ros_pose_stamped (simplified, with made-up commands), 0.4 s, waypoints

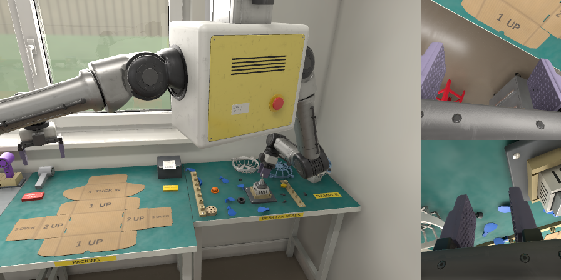R 302 -412 823, 0 33 -94, -89 44 15, 40. L 360 480 1099, 0 0 -100, 0 -100 0, 94. Base. Camera -605 426 1540, 79 -46 -41, -49 -87 3
right_pose: {position: {x: 0.3015, y: -0.4115, z: 0.8232}, orientation: {x: -0.510, y: 0.844, z: 0.142, w: 0.088}}
right_gripper: {position: 0.0399}
left_pose: {position: {x: 0.3600, y: 0.4796, z: 1.0995}, orientation: {x: 1.000, y: 0.000, z: 0.000, w: 0.001}}
left_gripper: {position: 0.0940}
base: {forward: 0.0000, left: 0.0000, turn_left: 0.000}

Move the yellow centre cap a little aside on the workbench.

right_pose: {position: {x: 0.2307, y: -0.4892, z: 0.8319}, orientation: {x: -0.657, y: 0.743, z: 0.082, w: 0.099}}
left_pose: {position: {x: 0.3599, y: 0.4794, z: 1.0995}, orientation: {x: 1.000, y: 0.000, z: 0.000, w: 0.000}}
base: {forward: -0.0001, left: -0.0002, turn_left: 0.000}
